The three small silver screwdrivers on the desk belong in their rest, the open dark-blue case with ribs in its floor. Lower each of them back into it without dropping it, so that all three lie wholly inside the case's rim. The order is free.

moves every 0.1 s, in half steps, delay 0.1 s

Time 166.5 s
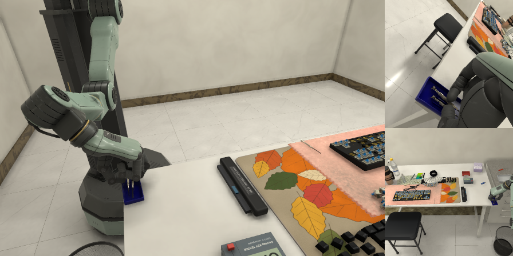C530 R455606368503599489596500527002t522540628i524570630m508552582r487549572e418575442

Rm500501505r500500505
Rm500500503r500500503
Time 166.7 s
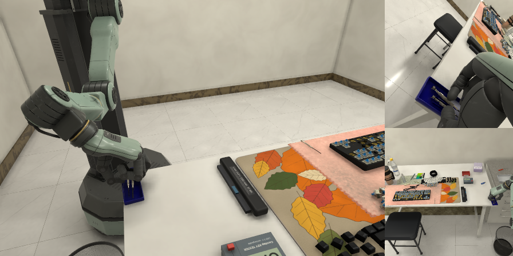C530 R455606368503599489596500527003t522540628i524572631m508552586r487548577e418575442

Rm499500503
Rr500500501
hold
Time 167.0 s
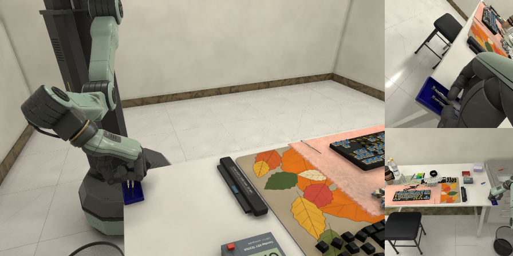C530 R455606368503599489596500527003t522540628i524572631m508552589r487548579e418575442

hold
R500486500
R502470501
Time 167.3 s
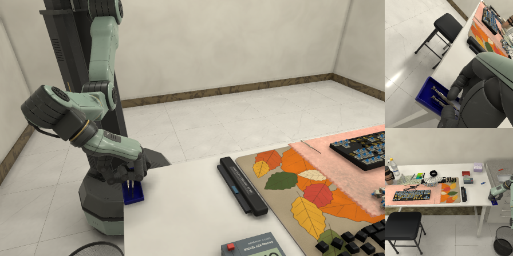C530 R455606368503599489596500527003t522540628i524572631m508552590r487548580e418575442

R507458504497500496500
R517452507497500494500
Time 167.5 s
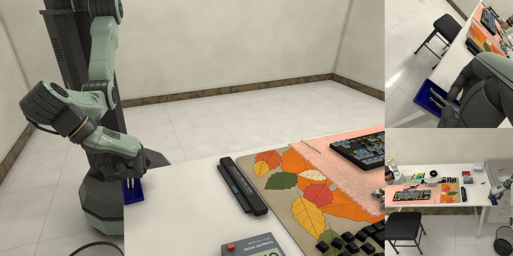C530 R455603368503599489596500527003t522540628i524572631m508552590r487548580e418574441

R539456511497502496500
R563464517501504498500
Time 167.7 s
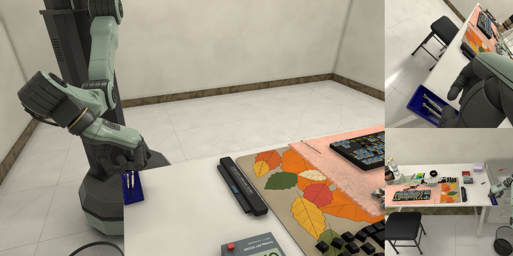C530 R456597368505599488596498527003t522540628i524572631m508552590r487548580e418574441

R583478523504504502500
R593488524503506504500
